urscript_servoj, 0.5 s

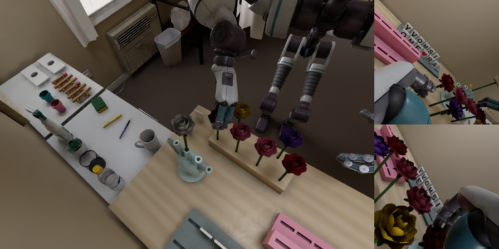R joints 10 132 32 117 80 -36 40, 761 -243 218, 28 -15 -95, 87 45 19, 59, tips 22 18 153, 30 99 154, 6 95 155. L joints 77 48 -13 116 97 -65 82, 695 145 249, -17 -97 -15, -93 11 34, 119, tips 21 14 152, 30 -130 154, 6 -130 154. Torso joints 277. Base. Camera 1133 -103 807, -43 -32 -84, -45 89 -11
servoj([0.1812, 2.3122, 0.5571, 2.0467, 1.3944, -0.6273, 0.6960]) # right
rq_move(129) # right
set_thumb([0.022, 0.018, 0.153]) # right
set_index([0.030, 0.099, 0.154]) # right
set_middle([0.006, 0.095, 0.155]) # right
servoj([1.3473, 0.8400, -0.2343, 2.0243, 1.6930, -1.1370, 1.4237]) # left
rq_move(0) # left
set_thumb([0.021, 0.014, 0.152]) # left
set_index([0.030, -0.130, 0.154]) # left
set_middle([0.006, -0.130, 0.154]) # left
set_torso([0.277])
set_base([0.000, 0.000, 0.0000])

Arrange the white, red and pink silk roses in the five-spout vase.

servoj([0.2319, 2.3231, 0.5884, 1.9984, 1.5499, -0.6697, 0.5701]) # right
rq_move(165) # right
set_thumb([0.022, 0.028, 0.152]) # right
set_index([0.030, 0.092, 0.154]) # right
set_middle([0.006, 0.091, 0.154]) # right
set_thumb([0.021, 0.013, 0.152]) # left
